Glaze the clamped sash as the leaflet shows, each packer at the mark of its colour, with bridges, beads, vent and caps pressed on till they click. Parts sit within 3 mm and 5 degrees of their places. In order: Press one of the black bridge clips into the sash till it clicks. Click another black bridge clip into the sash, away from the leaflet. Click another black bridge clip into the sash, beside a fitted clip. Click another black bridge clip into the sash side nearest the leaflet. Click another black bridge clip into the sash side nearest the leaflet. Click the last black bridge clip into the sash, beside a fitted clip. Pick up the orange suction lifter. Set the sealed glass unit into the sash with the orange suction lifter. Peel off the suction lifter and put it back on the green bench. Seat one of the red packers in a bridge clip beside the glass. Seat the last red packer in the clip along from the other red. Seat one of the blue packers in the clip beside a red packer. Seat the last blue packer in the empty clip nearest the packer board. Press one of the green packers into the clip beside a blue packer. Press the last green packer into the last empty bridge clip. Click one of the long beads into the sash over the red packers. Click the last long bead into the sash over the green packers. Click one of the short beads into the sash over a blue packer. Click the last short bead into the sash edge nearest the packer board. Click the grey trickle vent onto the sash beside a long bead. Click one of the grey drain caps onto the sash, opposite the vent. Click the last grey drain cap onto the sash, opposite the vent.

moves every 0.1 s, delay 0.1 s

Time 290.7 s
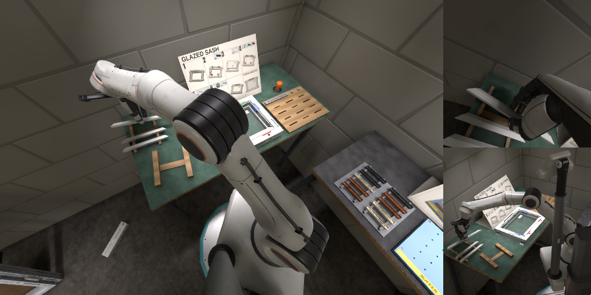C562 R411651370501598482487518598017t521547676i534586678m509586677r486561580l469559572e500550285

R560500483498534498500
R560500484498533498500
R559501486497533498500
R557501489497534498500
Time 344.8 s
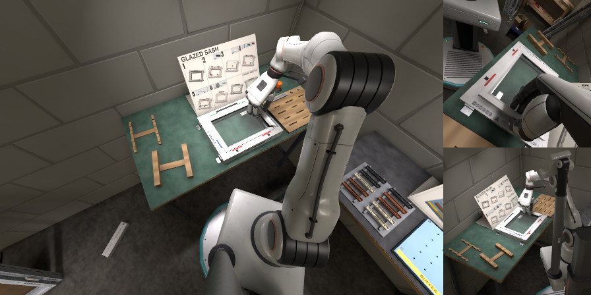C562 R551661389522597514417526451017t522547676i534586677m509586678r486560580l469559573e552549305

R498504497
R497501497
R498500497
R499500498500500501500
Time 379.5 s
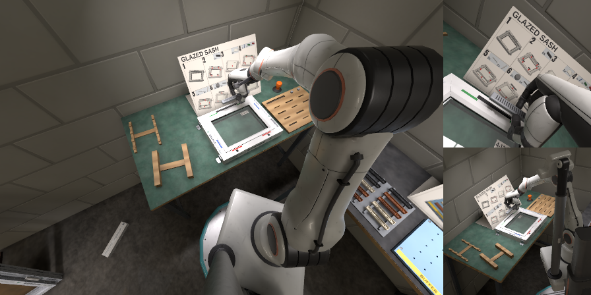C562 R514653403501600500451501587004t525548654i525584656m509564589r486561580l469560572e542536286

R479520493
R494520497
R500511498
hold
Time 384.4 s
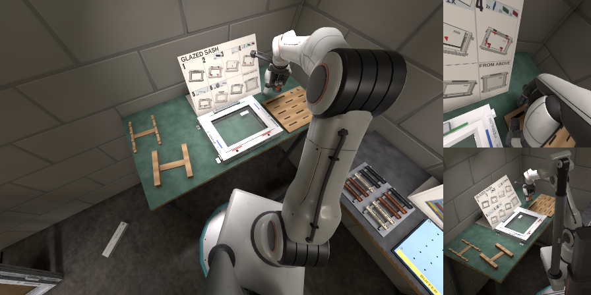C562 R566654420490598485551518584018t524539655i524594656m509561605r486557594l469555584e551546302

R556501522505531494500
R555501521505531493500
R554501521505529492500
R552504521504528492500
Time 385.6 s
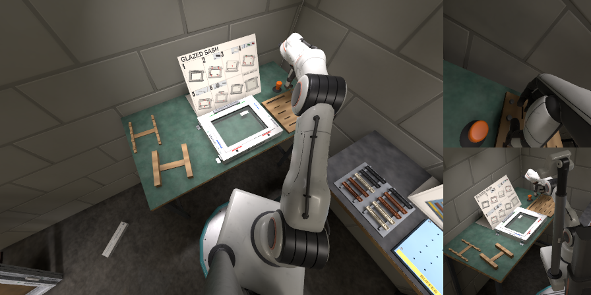C562 R606664436500600500597500525018t524539655i524594656m509561605r486557594l469555584e558573324

hold
R499509499t500503500i500498500
R499518499t500502500i500499500
R499520499t500504499i500497499m500500497r500500497l501501498
R500514499t500504500i500496500m500500501r499500500l501500500
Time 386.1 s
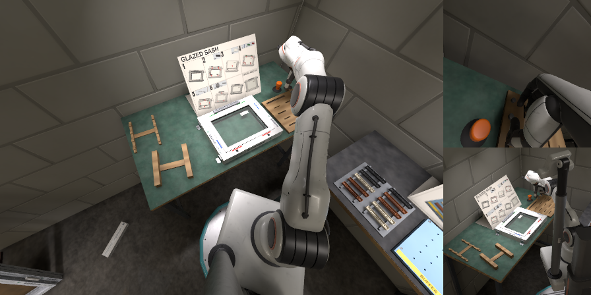C562 R606670436500600499597500525015t524541655i524593657m509561605r486557594l469555584e558575325

R500507499t500503500i500495500r500500501
Rt500502500i500496500
R500499499t500502500i501495500l500500501
Rt500502500i501495500
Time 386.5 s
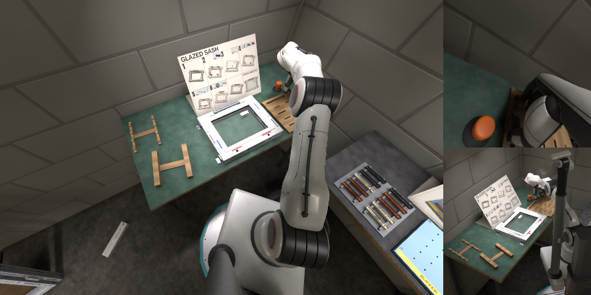C562 R606672437500600500597500525009t524544655i525589656m509561606r486557594l470555584e558576326

Rt500503500i500495500
Rt500503500i500495500
Rt500504500i500495500
Ri501495500
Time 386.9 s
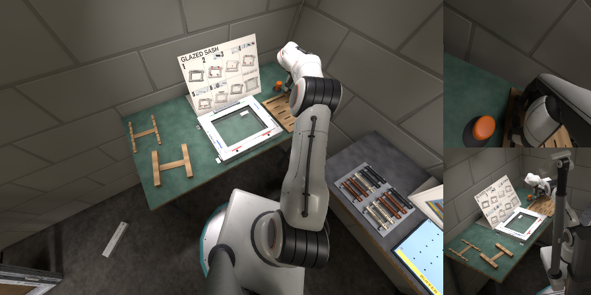C562 R606672437500600500597500525003t524548655i525583657m509561606r486557594l470555585e558576326

Rt500504500i501495500
Rt500504500i501495500
Rt500500499i500499499m500501500r500500499
Rt500503498i500497498m500500497r500500497l500500498
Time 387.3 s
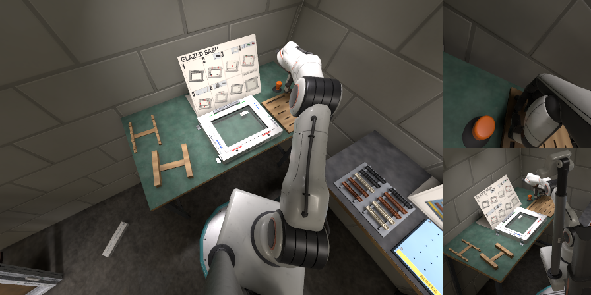C562 R606672437500600500597500525000t524550656i526579658m509561606r486557594l470555585e558576326

Rt501503497i501496497m500499495r500500496l501500496
Rt501505498m500499495r500500496l501501496
Rm500500495r500500496l501501496
Rm500500495r500500496l501501496
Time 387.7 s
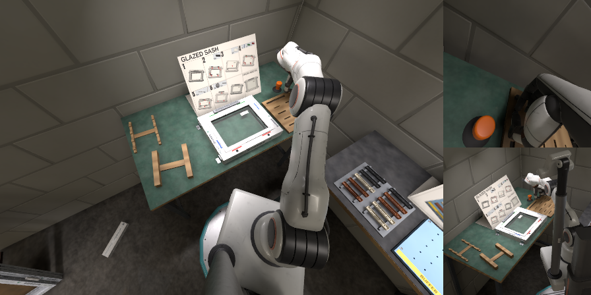C562 R606673437500600500597500525000t524549655i527579657m509561601r486557590l470556581e558576326

Rm500500496r500500496
R500497499m500500496r500501496l500501497
R500487499m500501496r499501496l500501497
R499474498
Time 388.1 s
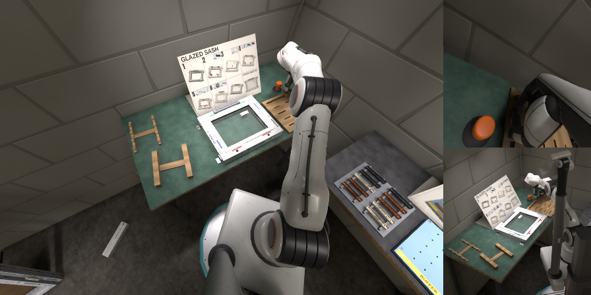C562 R606672436500600500597500525000t524549655i527579657m509561595r486557585l470557577e558575325

R495461492m500501497r499502498l500501498
R489458485
R478469472
R468486461
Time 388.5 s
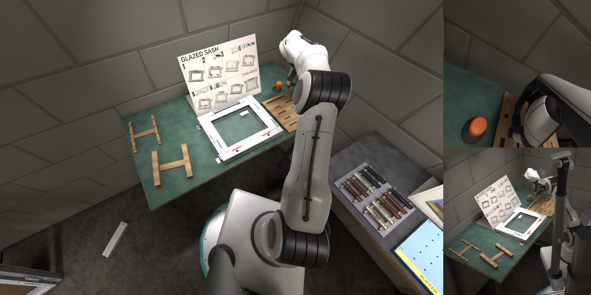C562 R602656432500600501597500525000t524549655i527579657m509562591r486559582l469558574e555562317

R462496454
R461498452
R458500449
R459500450
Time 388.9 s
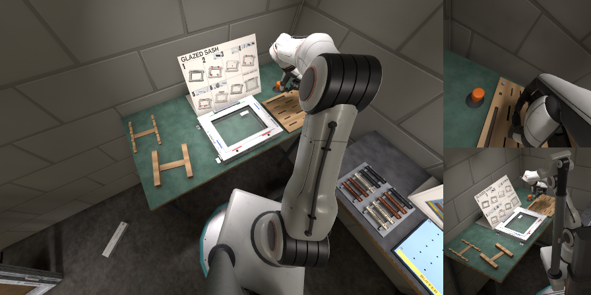C562 R585654413501600501597499525000t524549655i527579657m509562591r486559582l469558574e548545301

R458500450
R459500450
R459501449
R458501449
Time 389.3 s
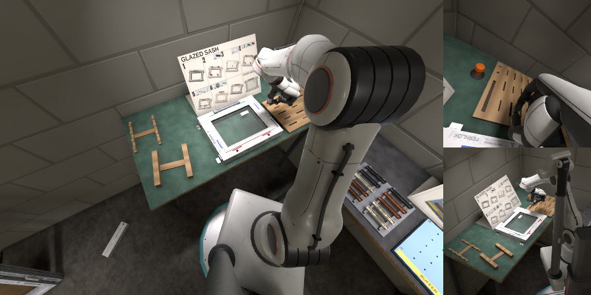C562 R567654391501600501597499525000t524550655i527579657m509562591r486559582l469558574e542536285

R459500451
R458500449
R459501450
R459501450
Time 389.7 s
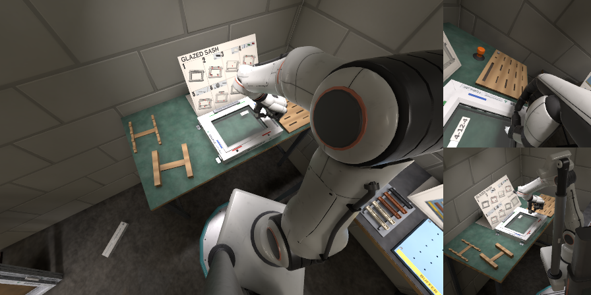C562 R548654370501600502597498525000t524550655i527579657m509562591r486559582l469558574e539531271

R459501450
R458500449
R459502451
R462505454
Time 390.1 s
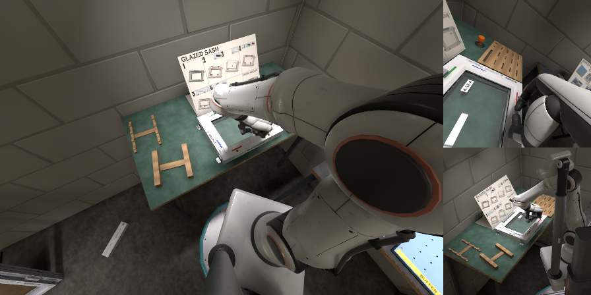C562 R530654349502600502597498525000t524550655i527579657m509562591r486559582l469558574e539528260

R470512463
R480517476
R490514488
R497506496
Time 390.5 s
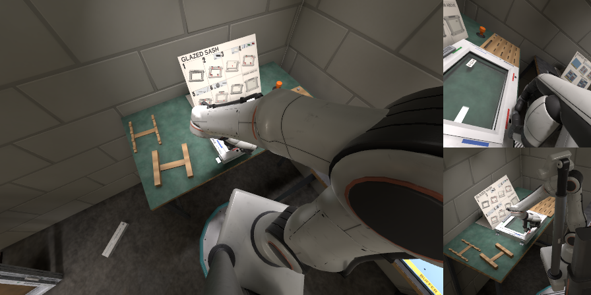C562 R518659335502600501597498525000t524550655i527579657m509562591r486559582l469558574e536528259

hold
hold
R501499500499501501500
hold
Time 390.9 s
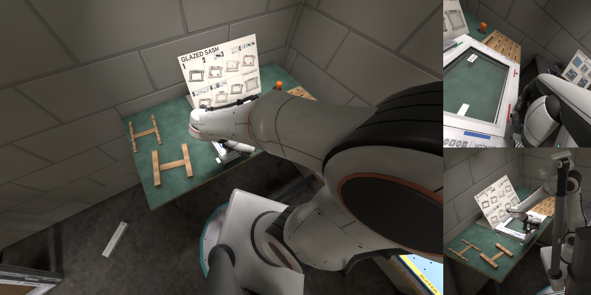C562 R518660335501600500597499525000t524550655i527579657m509562591r486559582l469558574e536528260

R501500499
R502502499
R502503500
R502504501
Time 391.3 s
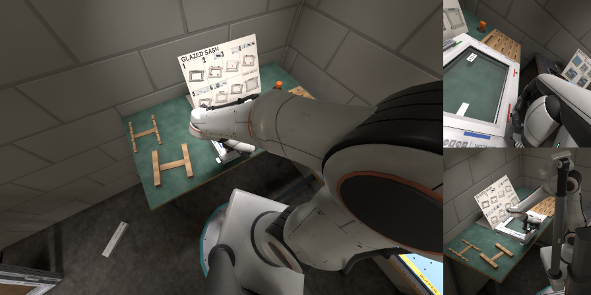C562 R518661334500600499597500524000t524550655i527579657m509562591r486559582l469558574e536529260

R501504500
R501503499
R501502499
R501502500
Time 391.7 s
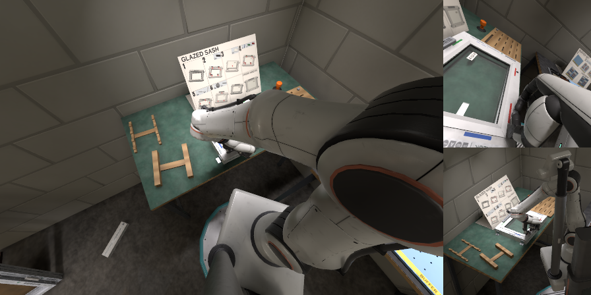C562 R519662335500600500597500524000t524550655i527579657m509562591r486559582l469558574e535529261

R501502500
hold
hold
hold
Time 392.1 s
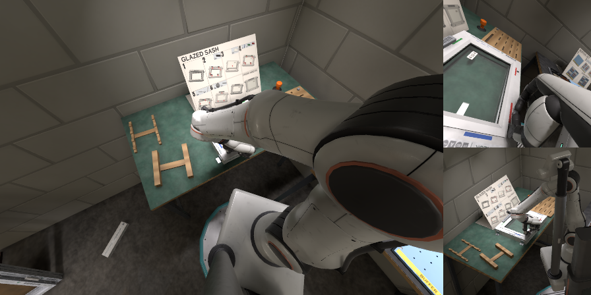C562 R519663335500600500597500524000t524550655i527579657m509562591r486559582l469558574e535529261

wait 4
R501500500t501503499i500497499r500501499
Rt500501500i500499500r500500499
R501499500t500499500i500501500r500499500
Rt500498500i500502500r500500501
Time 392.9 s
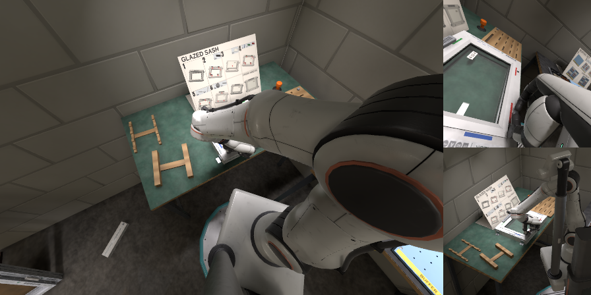C562 R519663335500600499597500524000t524549655i526579657m509562591r486559582l469558574e535529261

Rt500497500i500503500
Rt500494500i499508500m500499505r500499503l501498503
Rt500494500i498509500m500500509r500498506l500498505
Rt500497500m500500509r500499506
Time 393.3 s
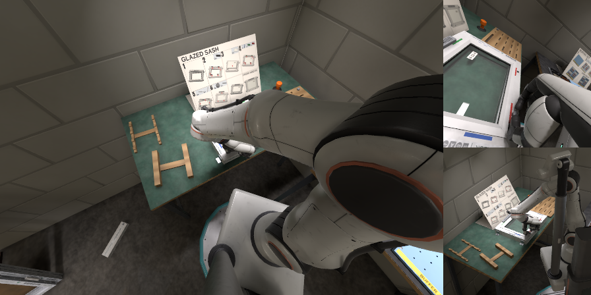C562 R519663335500600500597500524009t524544655i526587657m509562596r486558585l469557577e535529261

Rm499500508r500500505
Rm499500503r500501504l501500502
Ri500500499m500500503r500500503l501500502
Rm500500502r500500503l501500502
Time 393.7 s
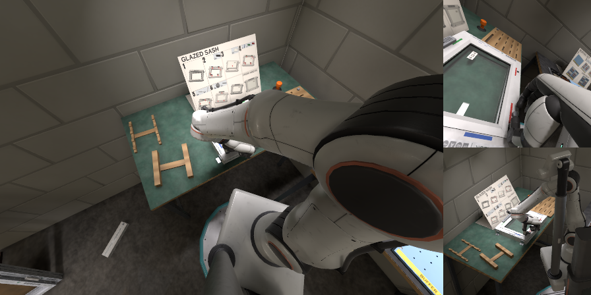C562 R519663335500600500597500524011t524543655i525590657m509562603r486558591l470556580e535529261

R500498499500500501500l500500502
R499494499500499504500m500500502r500499502l500500502
R496491498499499505500l500500502
R490494496
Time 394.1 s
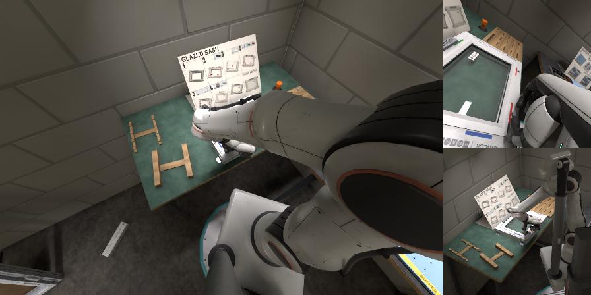C562 R517661334496600499597504525011t524543655i525590656m509561605r486557594l469556583e537528259

R487500496l501499502
R493505497
R499507499
R501507500
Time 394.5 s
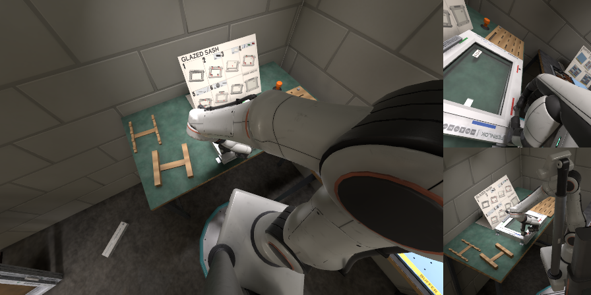C562 R514662334496600499597504525011t524543655i525590656m509561606r486557594l470555585e535529260

R501506500
R501505499
Ri499501503
hold
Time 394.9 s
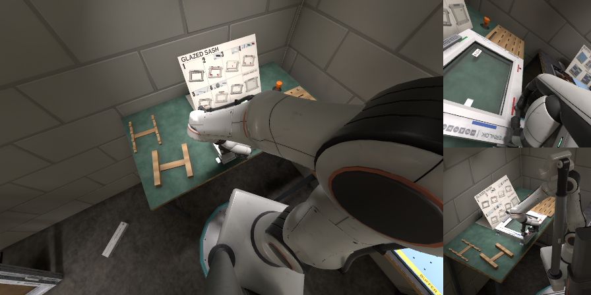C562 R514663334496600499597504525010t524543655i525589655m509561606r486557594l470555585e535529261

hold
R502489502
R507476506t500499500i499503504
R521477521i500501500
R535488536i500501499
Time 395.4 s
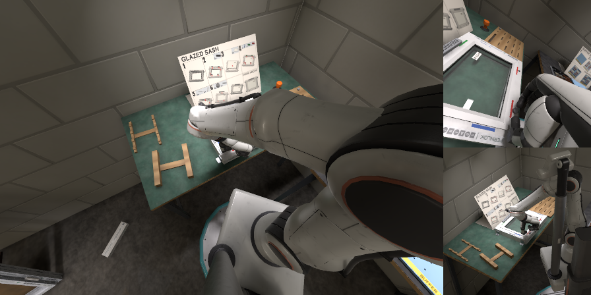C562 R516657336495600499597505525012t524543655i524591658m509561606r486557594l470555585e539528258

R542495545i500500498
R543498545501500499500t500498500i500501499
R544499545502500498500
R544499545i500501500
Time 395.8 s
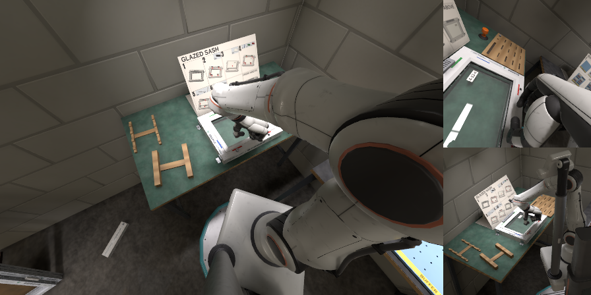C562 R534655355495600498597506525014t524541655i524592656m509561606r486557594l470555585e539529266

R544499545502501498500
R544498545t500499500i500501500
R544498546502500498500
R544499546502500497500t500499500i500501500
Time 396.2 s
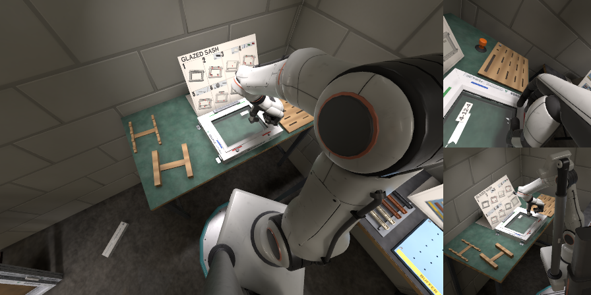C562 R552655375495600498597505525015t524540655i524593657m509561606r486557594l470555585e541533279

R544499546
R543498545
R544498545502500498500
R544499546t500499500
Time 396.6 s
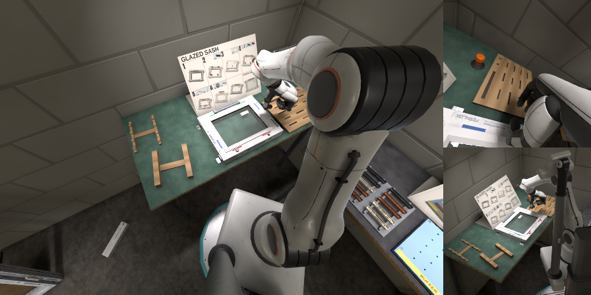C562 R571655395497600498597504525016t524540655i524594657m509561606r486557594l470555585e545540294

R543499545
R544498546503500498500
R543498545
R542498544502500498500
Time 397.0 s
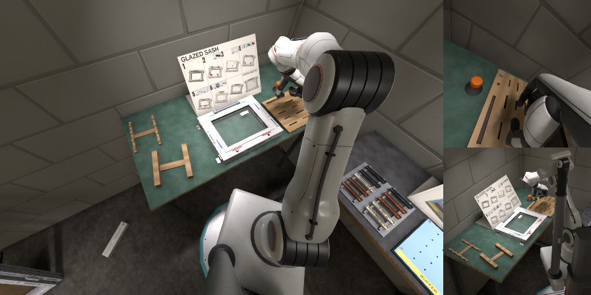C562 R590655415498600498597503525017t524539655i524594657m509561606r486557594l470555585e552552309

R541499542
R538500539
R534502535
R529506530
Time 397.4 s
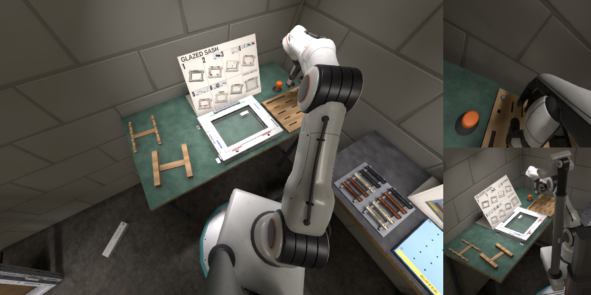C562 R607655433499600498597502525017t524539655i524594657m509561606r486557594l470555585e560570322

R524509526503500498500
R516516517
R508522508
R503516503
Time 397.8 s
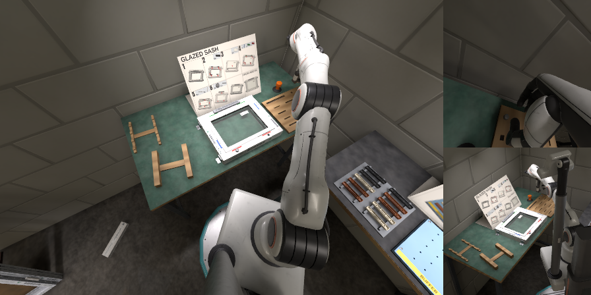C562 R616661442500600499597501525017t524539655i524594657m509561606r486557594l470555585e563585329

hold
hold
R500499499500500500500
hold
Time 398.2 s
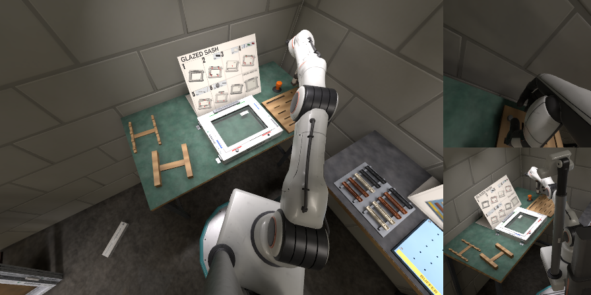C562 R617664443500600500597500525017t524539655i524594657m509561606r486557594l470555585e563586329

hold
hold
hold
R500499498
R499499498
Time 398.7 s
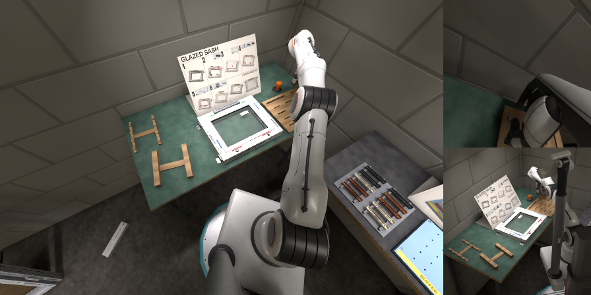C562 R617664443500600500597500525017t524539655i524594657m509561606r486557594l470555585e563586329

R499499498
hold
hold
R501508498t500503500i500498500
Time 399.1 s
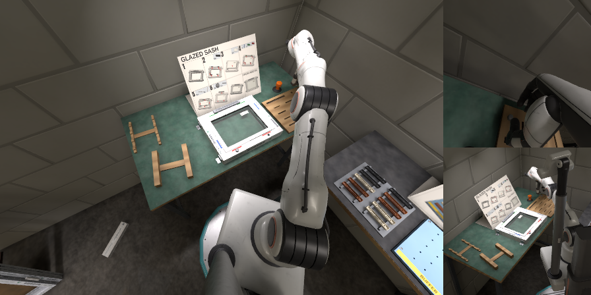C562 R616664443500600500597500525017t524539655i524594657m509561606r486557594l470555585e563585329

R501517498t500502499i500498499m500500499
R501520498t500504499i500496499m500500496r500501497l500501497
R501514499t500504500i500496500m500501500r499500500l500501500
R501507499i500496501l500500501
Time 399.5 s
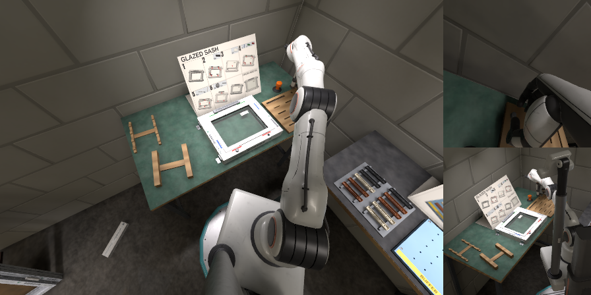C562 R617671442500600500597500525012t524542654i525591656m509561603r486557593l470556583e564588329

Ri500496501m500500502r500500501
Rt500502500i500495500
Rt500503500i501494500
Rt500503500i501494500
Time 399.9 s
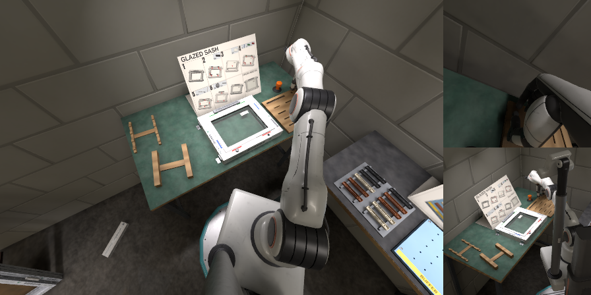C562 R617672442500600500597500525007t524545655i525586657m509562605r486557594l470556585e564588330

Rt500504500i501494500
Rt500504500i500494500
Rt500504500i500494500
Rt500504500i500494500
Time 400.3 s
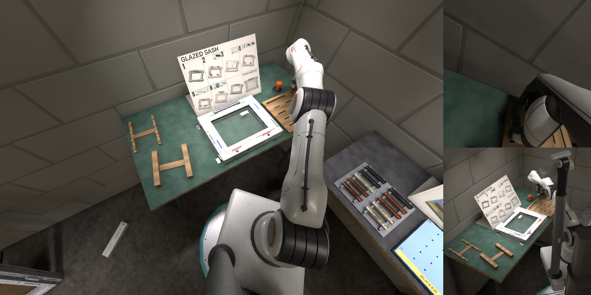C562 R617672442500600500597500525000t524549655i526579658m509561605r486557594l470556585e564588330

Rt501501499i501498498l500500499
Rt501504497i501496496m500500496r500500496l501500496
hold
Rt501506498i501494498m500500495r500500496l501501496
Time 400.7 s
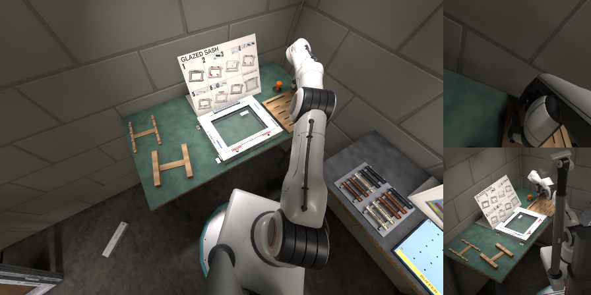C562 R617672442500600500597500525000t524549655i526578657m509562603r486557591l470556582e564588330

Rm500500495r500500496l501501496
hold
R500498499m500500496r500501496l500501497
R500487498m500500496r500501496l500501497
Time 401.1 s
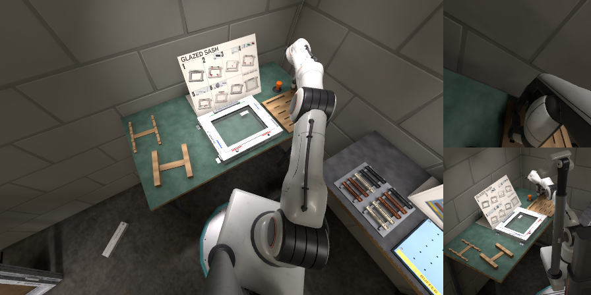C562 R617672442500600500597500525000t524549655i526578658m509562597r486557587l470557578e564588330

R499474497
R496460493m500501497r499501497l500501498
R492458486
R486470477
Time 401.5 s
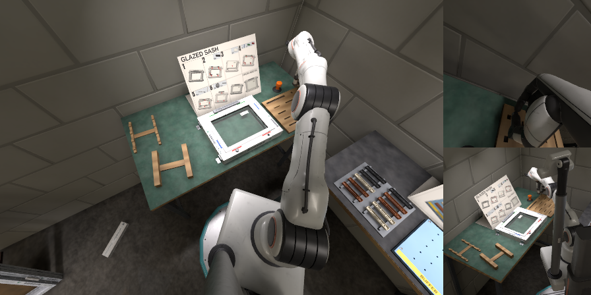C562 R616660441500600500597500525000t524549656i526578658m509562593r486558583l469558575e562577325

R480487469m500501499r500502499
R477496466
R474496461
R470498454
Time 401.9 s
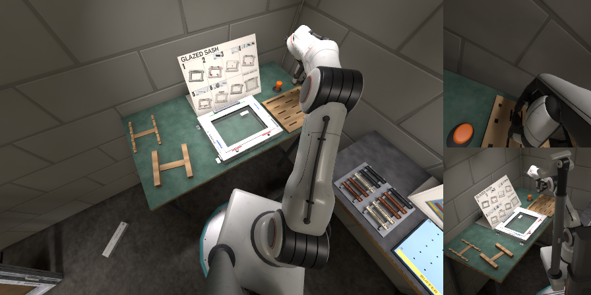C562 R607654428500600501597499525000t524549656i526578658m509563592r486560582l469559575e557558313

R467499450
R466500447
R465500447
R465501447
